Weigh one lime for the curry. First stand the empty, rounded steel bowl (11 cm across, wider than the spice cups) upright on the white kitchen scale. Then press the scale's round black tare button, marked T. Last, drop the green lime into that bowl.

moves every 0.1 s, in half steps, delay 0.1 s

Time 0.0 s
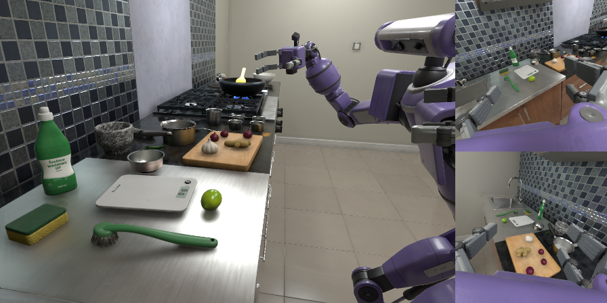C521 R538520529431517430429503570128e635573566 L568525355422517560560498580128e622599310

hold
L479504513506506498500
L449512534517514495500
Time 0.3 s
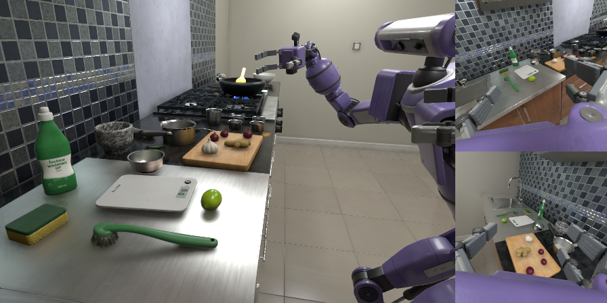C521 R538520529431517430429503570128e635573566 L566526356423517561562496578128e621599311

L427520549521518494500
L419522555519518492500
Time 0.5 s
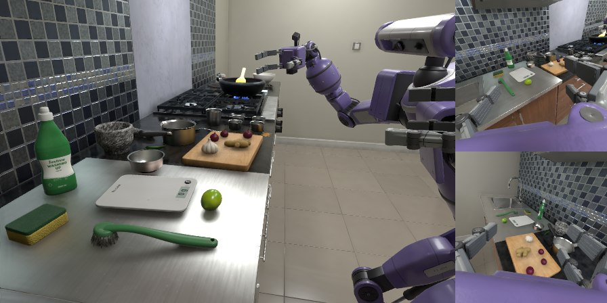C521 R538520529431517430429503571128e635573566 L558528361428514568567488573128e617603314

L418520557511516491500
L418520559507514491500
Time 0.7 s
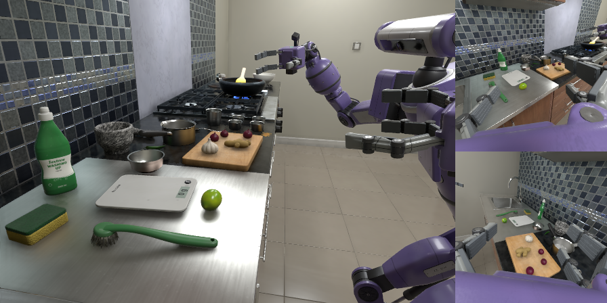C521 R538520529431517430429503571128e635573566 L547531369434513574572481567128e612604315

L419522561505510491500e448496506
L419524561501508491500
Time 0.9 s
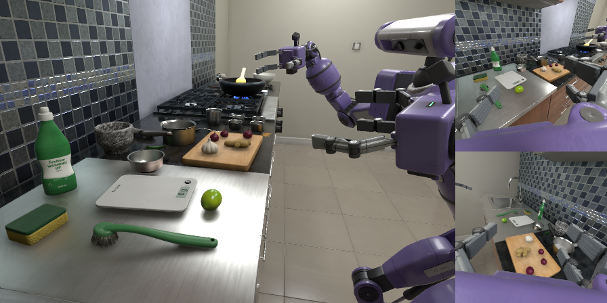C521 R538520529431517430429503571128e636573566 L538533376438514577574478563128e606603315

L419522561496508491500
L419522561494508492500
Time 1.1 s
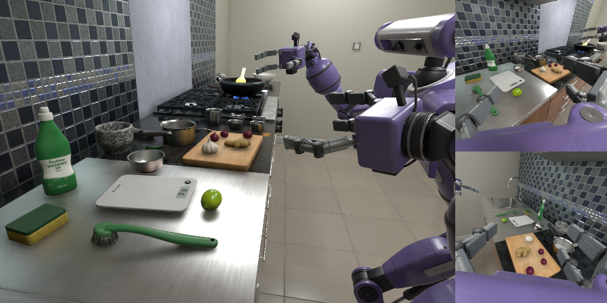C521 R538520529431517430429503571128e635573566 L531535381441517579575476562128e600601315

L420522563492506490500
L420524563487504490500
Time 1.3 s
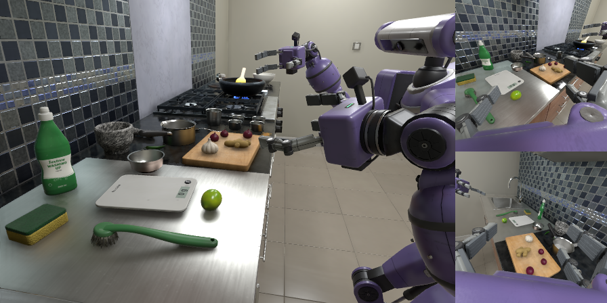C521 R538520529431517430429503571128e635573566 L522537388444521580576475560128e593596313

L420524563485502489500e427442491
L423522564483500490500
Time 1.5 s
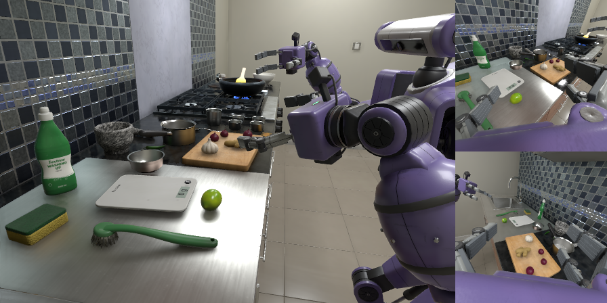C521 R538520529431517430429503571128e636573566 L514540395446528579576476560128e585590312

L421522565481500490500
L421524565478498489500
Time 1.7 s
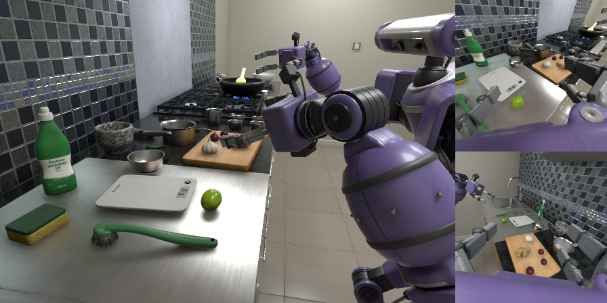C521 R538520529431517430429503571128e636573566 L505543403448536577576477561128e577581312

L423522564478498488500
L423522564476496488500e412416527
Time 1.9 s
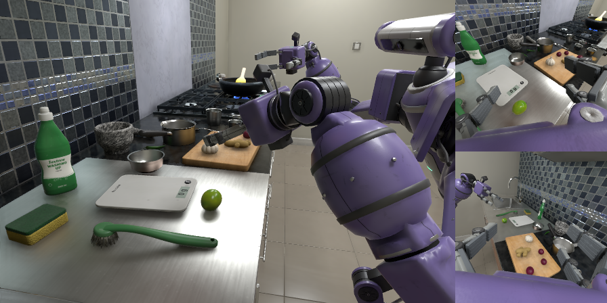C521 R538520529431517430429503571128e636573566 L497545410450545574574479564128e567571313

L422522562474494489500e406430549
L423524564474494489500e404444567
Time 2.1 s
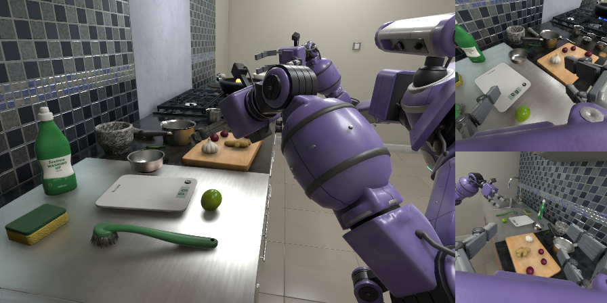C521 R538520529431517430429503571128e636573566 L488548417451554568572482567128e557563318

L423524564473496487500e404458587
L423524564473494487500
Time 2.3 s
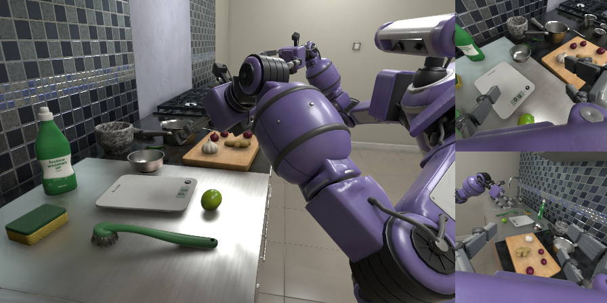C521 R538520529431517430429503571128e635573566 L480551424453563561570485570128e547558327

L423524566473494487500
L425528565473494487500
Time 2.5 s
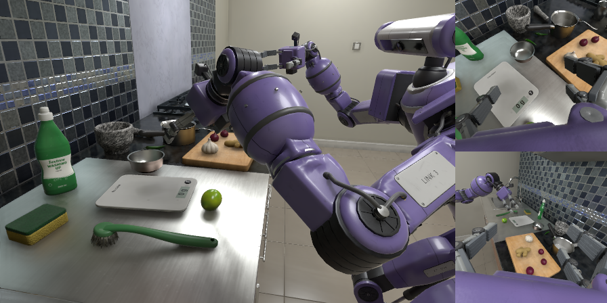C521 R538520529431517430429503571128e635573566 L469554433456574551568490573128e537555339

L425530565473492487500
L425532565473492487500
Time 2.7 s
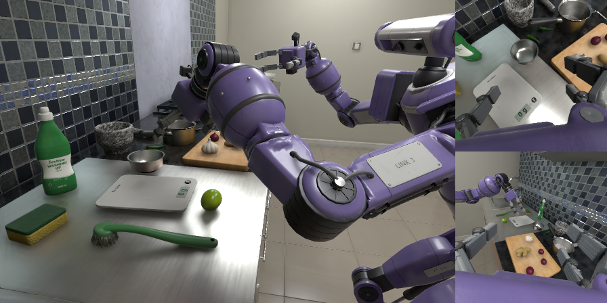C521 R538520529431517430429503571128e635573566 L461558440459581542565494575128e530552352

L427534564475492486500
L428538562478494488500
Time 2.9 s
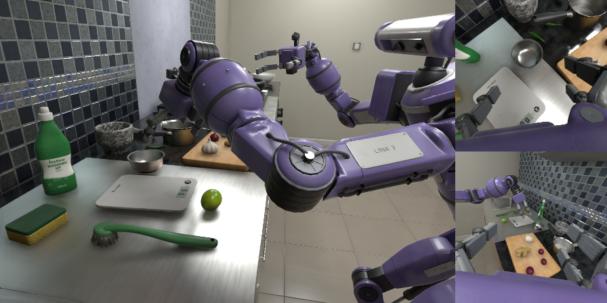C521 R538520529431517430429503571128e635573566 L455561446462585536564496577128e525548366

L432540556483496490500
L437542552488496492500
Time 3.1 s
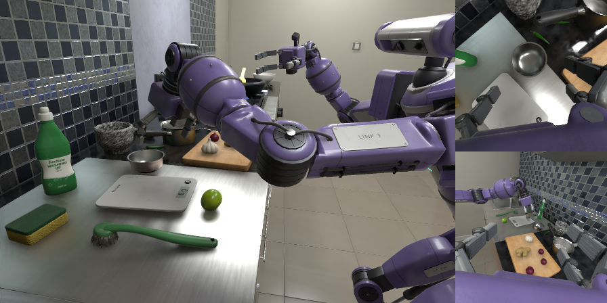C521 R538520529431517430429503571128e635573566 L445567453467590528563499578128e523544379

L447540544
L456538535496498502500
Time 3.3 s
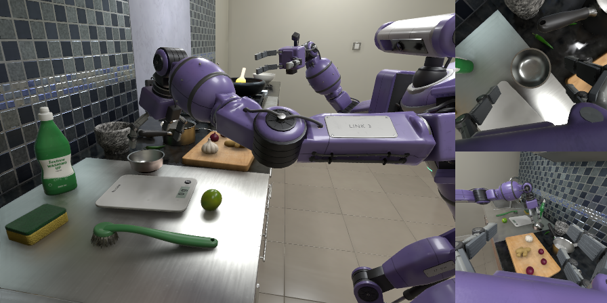C521 R538520529431517430429503571128e635573566 L441570457468591527562499578128e523541390

L470526521
L487510510
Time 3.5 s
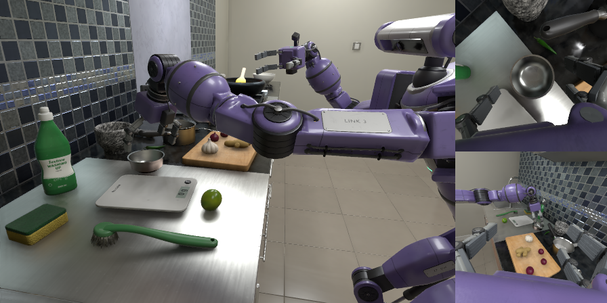C521 R538520529431517430429503570128e635573566 L437573460467591526562500579128e523540396

hold
hold
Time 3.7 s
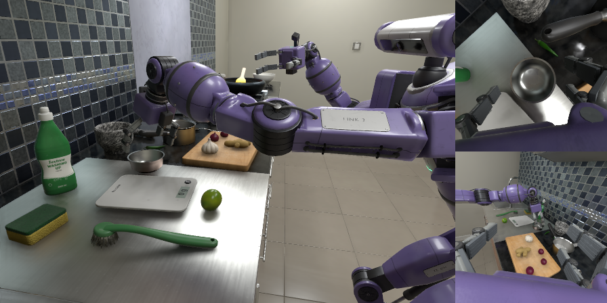C521 R538520529431517430429503570128e635573566 L437573460467591526562500579128e523540396

L498506501
L495532504
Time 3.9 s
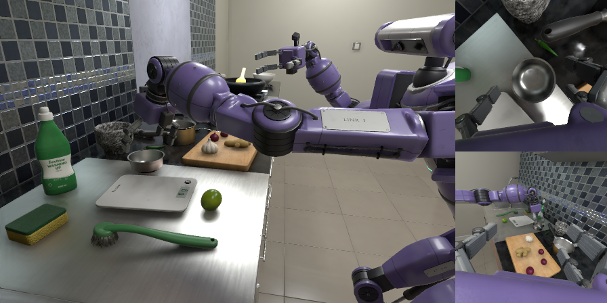C521 R538520529431517430429503570128e635573566 L437574460467591526562500579128e523540396

L492556507
L492556506499500498500
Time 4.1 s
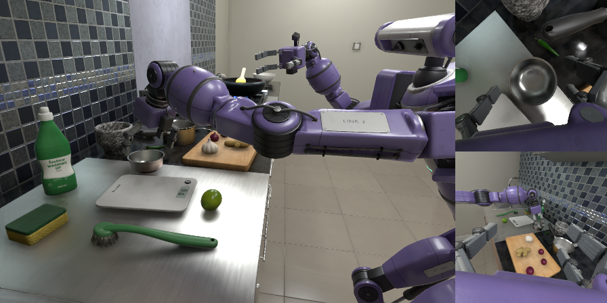C521 R538520529431517430429503570128e635573566 L436580461467591525562500579128e523543397

L493538505
L497520503
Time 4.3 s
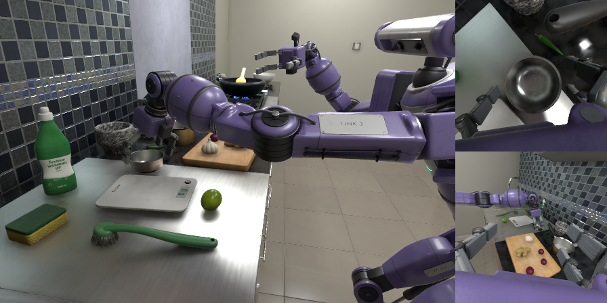C521 R538520529431517430429503570128e635573566 L436585461468591525562500579128e524545398

hold
hold
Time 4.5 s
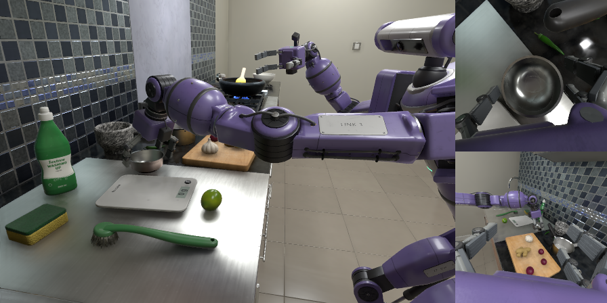C521 R538520529431517430429503570128e635573566 L435585461467591525562500579128e524545399

L499500498500500500475
L500500500
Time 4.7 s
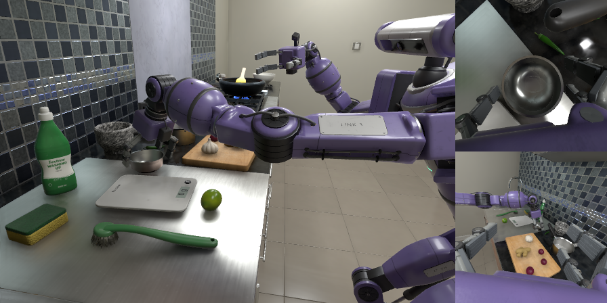C521 R538520529431517430429503570128e635573566 L435585461467591525562500579128e524545398

hold
hold
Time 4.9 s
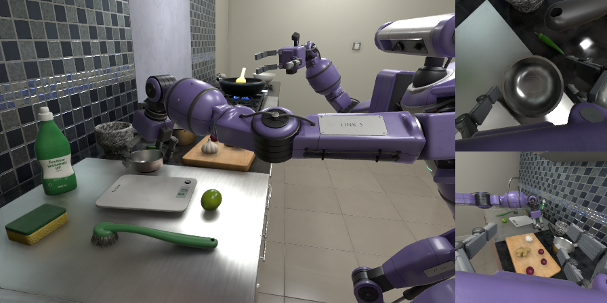C521 R538520529431517430429503570128e635573566 L435585461467591525562500579128e524545399

hold
hold
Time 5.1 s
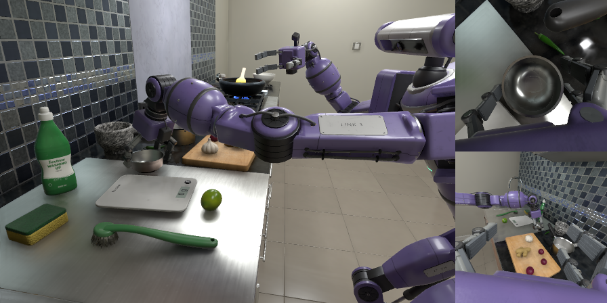C521 R538520529431517430429503570128e635573566 L435585461467591525562500579104e524545399

hold
hold
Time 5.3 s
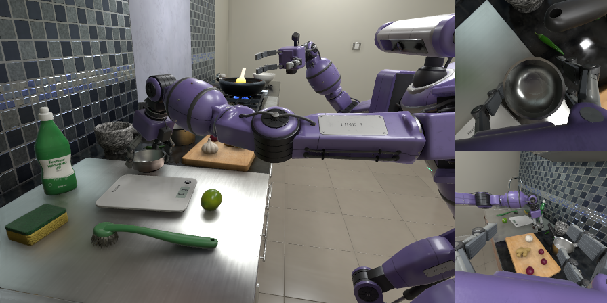C521 R538520529431517430429503570128e635573566 L435585461467591525562500579104e524545399

hold
hold
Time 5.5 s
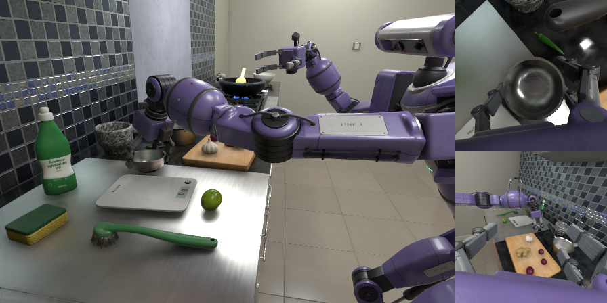C521 R538520529431517430429503570128e635573566 L435585461467591525562500579104e524545398

L503484497
L507464495
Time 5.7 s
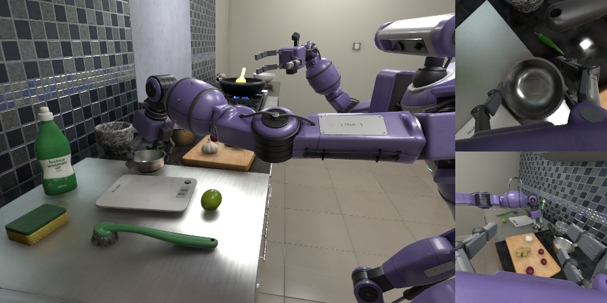C521 R538520529431517430429503570128e635573566 L436584461467591525562500579104e524545398

L508448494
L508446494
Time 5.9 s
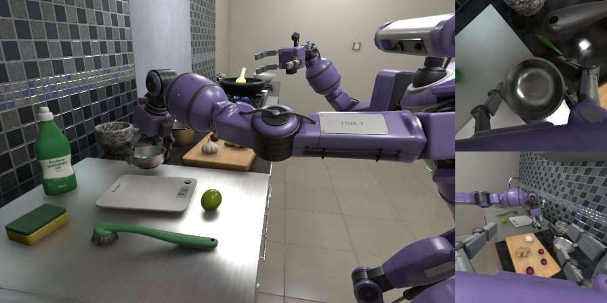C521 R538520529431517430429503570128e635573566 L437579460467591525562500579104e523542397

L505466496
L502488499
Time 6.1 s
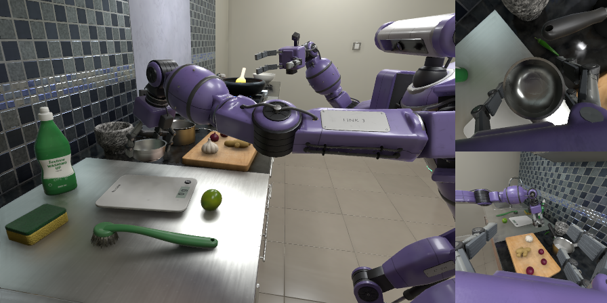C521 R538520529431517430429503570128e635573566 L437574460467591525562500579104e523540396

hold
hold
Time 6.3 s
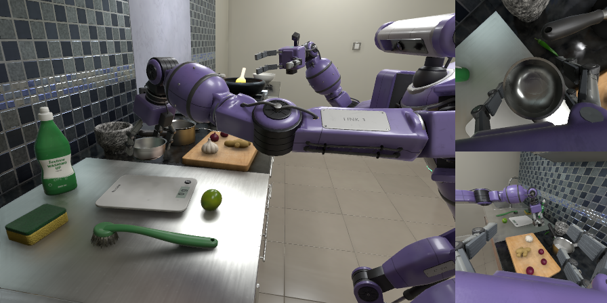C521 R538520529431517430429503570128e635573566 L437574460467591525562500579104e523540396

L505498465500494500500
L510498429500488500500
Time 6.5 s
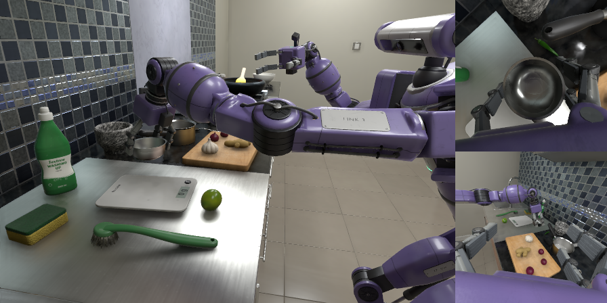C521 R538520529431517430429503570128e635573566 L438574457467591525560500580104e523541393

L509498406502486499500e502530410
L510498403502486499500
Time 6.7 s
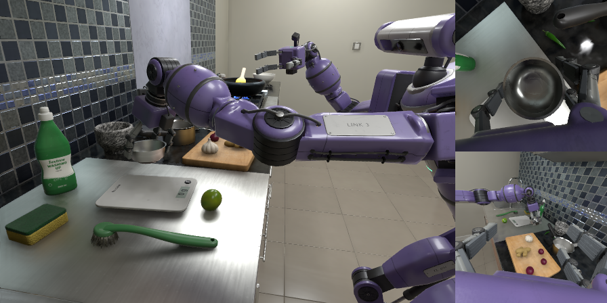C521 R538520529431517430429503570128e635573566 L439574447465591523556500583104e523544383

L511498405500484500500
L511500407499484498500
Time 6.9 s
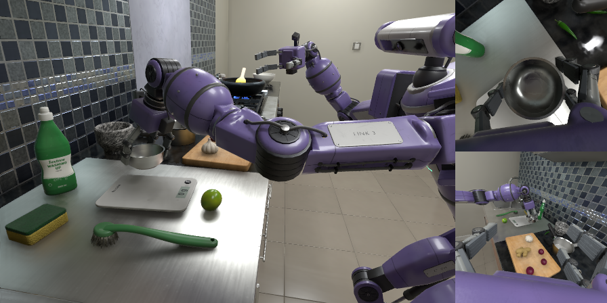C521 R538520529431517430429503570128e635573566 L440573434463591521550500587104e524546374

L510504409499486498500
L510512418499486498500
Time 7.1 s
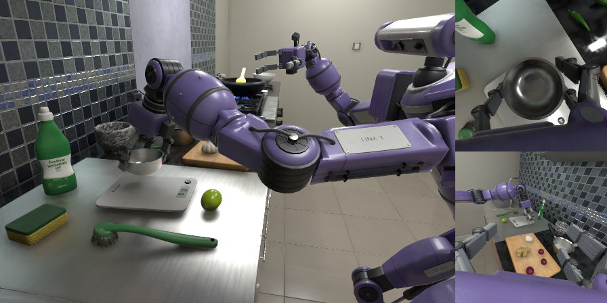C521 R538520529431517430429503570128e635573566 L441574427463591519546500589104e526547365

L508522441500490500500
L503532466500494500500
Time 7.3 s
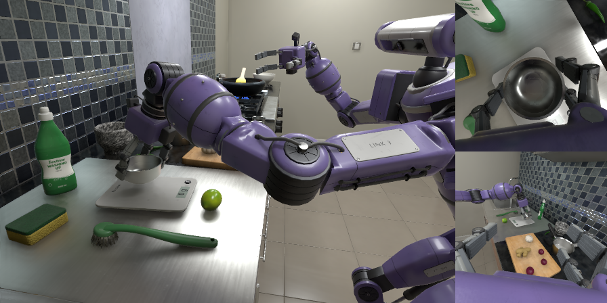C521 R538520529431517430429503570128e635573566 L442576420462591518542500591104e527549359

L501530487499496498500
L500522496
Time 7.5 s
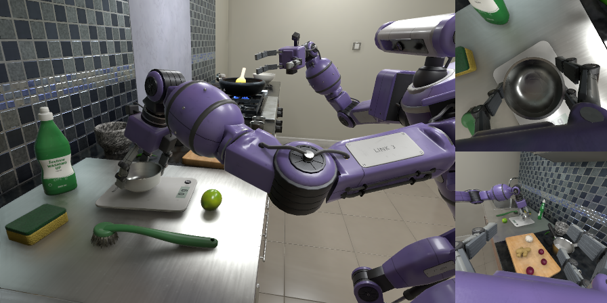C521 R538520529431517430429503570128e635573566 L442580418462591517541500591104e528551358

L500510500
L500504500
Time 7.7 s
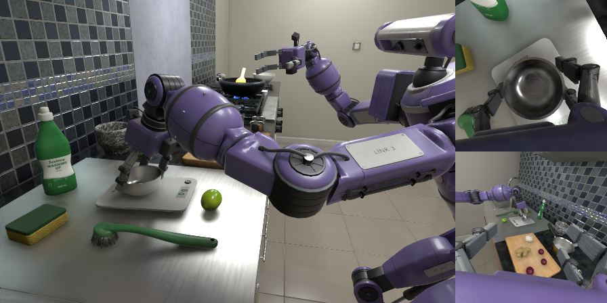C521 R538520529431517430429503570128e635573566 L442581418462591517541500591104e528551357

hold
hold
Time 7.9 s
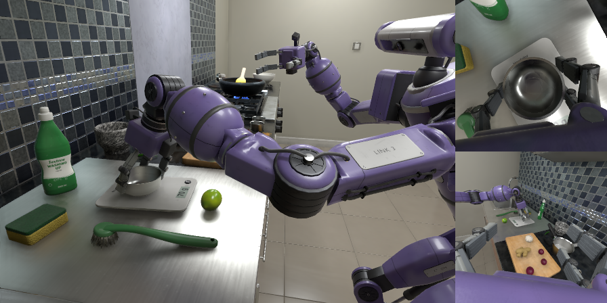C521 R538520529431517430429503570128e635573566 L442581418462591517541500591104e528551358

hold
L500500500500500500524
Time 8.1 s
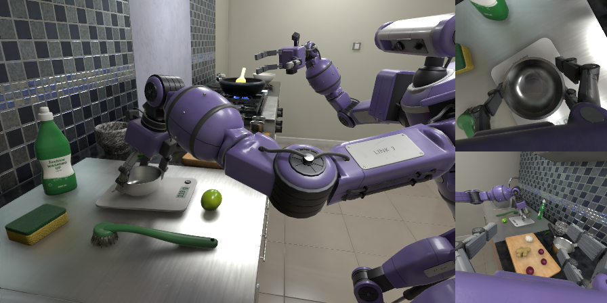C521 R538520529431517430429503570128e635573566 L442581418462591517541500591104e528551358

hold
hold
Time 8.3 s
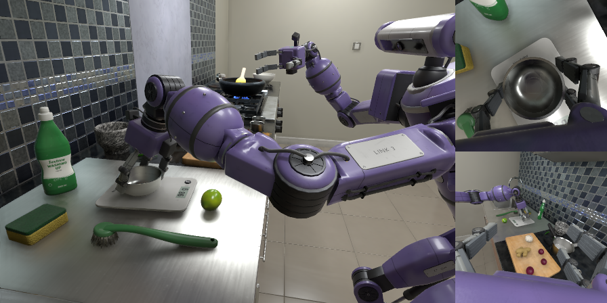C521 R538520529431517430429503570128e635573566 L442581418462591517541500591104e528551358

hold
hold
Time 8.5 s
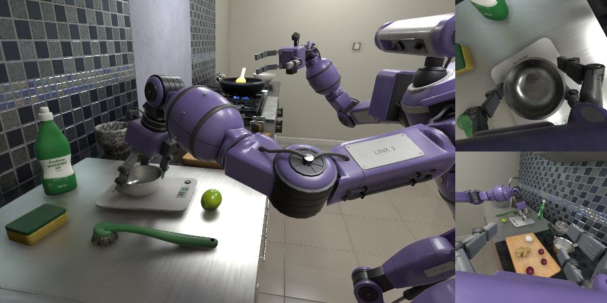C521 R538520529431517430429503570128e635573566 L442581418462591517541500591124e528551358

hold
hold
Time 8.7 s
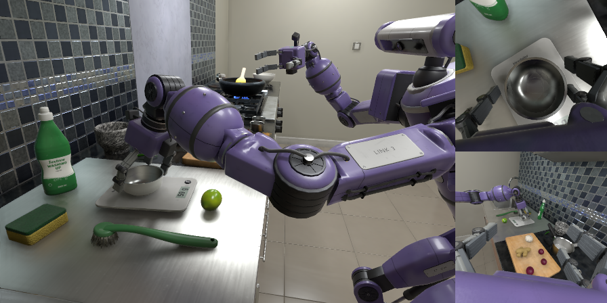C521 R538520529431517430429503570128e635573566 L442581418462591517541500591128e528551358

hold
L504480498
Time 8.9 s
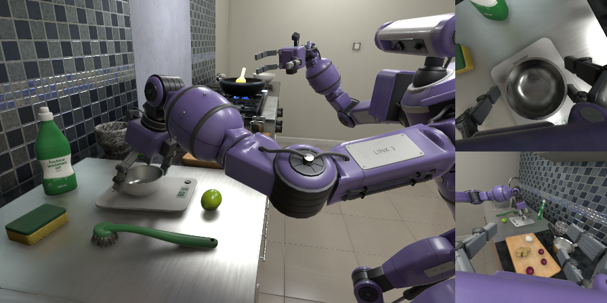C521 R538520529431517430429503570128e635573566 L442581418462591517541500591128e528551358

L509458496
L511444495
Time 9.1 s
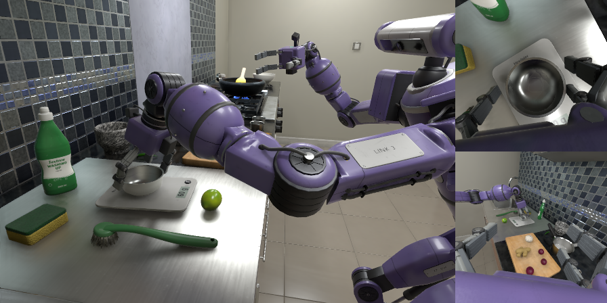C521 R538520529431517430429503570128e635573566 L443575417462591517541500591128e528549357

L511446495
L507466497
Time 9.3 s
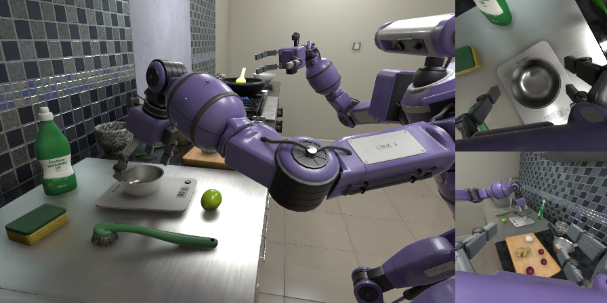C521 R538520529431517430429503570128e635573566 L445569417462591517541500591128e528546357

hold
hold
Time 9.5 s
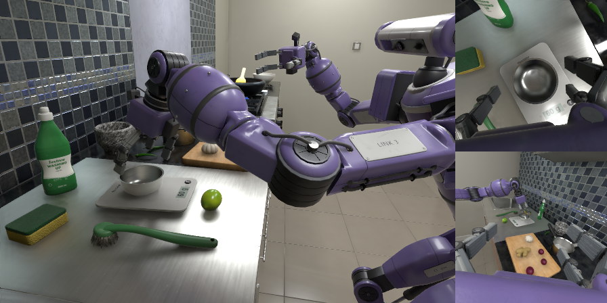C521 R538520529431517430429503570128e635573566 L445569417462591517541500591128e528546357

hold
L509470501499502498460
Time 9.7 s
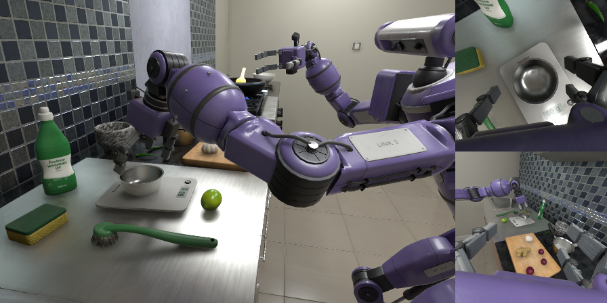C521 R538520529431517430429503570128e635573566 L445569417463591517541500591128e528546357

L521442504497504499460
L540430518497506499460
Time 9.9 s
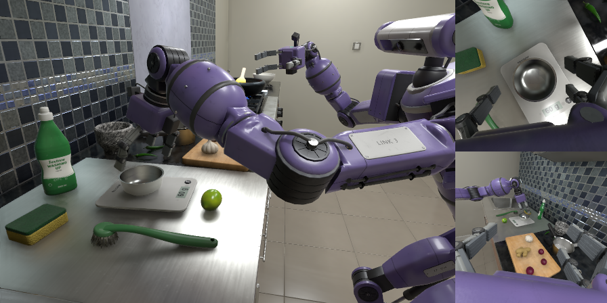C521 R538520529431517430429503570128e635573566 L447563417463591517542500591128e528543357

L555436529497506497500
L563444539497506497460
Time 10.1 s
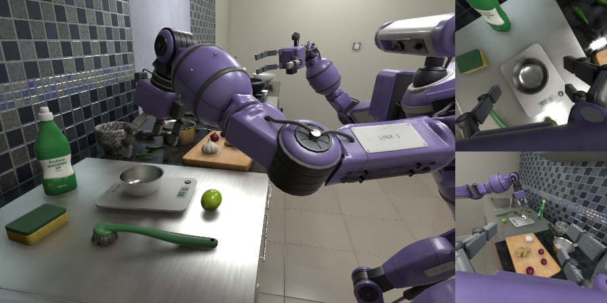C521 R538520529431517430429503570128e635573566 L453555420464592517544501590113e527539358

L566462544498506496460
L556508542498508494460e500494500
